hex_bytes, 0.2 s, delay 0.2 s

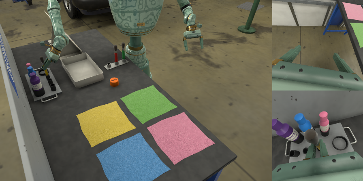R -596 768 1134, -60 71 -38, -53 2 85, 14. L 417 726 1321, 17 77 -62, -96 0 -26, 110. Base. Camera 885, 0 65 76, 100 0 0

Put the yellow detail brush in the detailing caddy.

7DA7FF82A800800800E7E800800800800800800000800800800
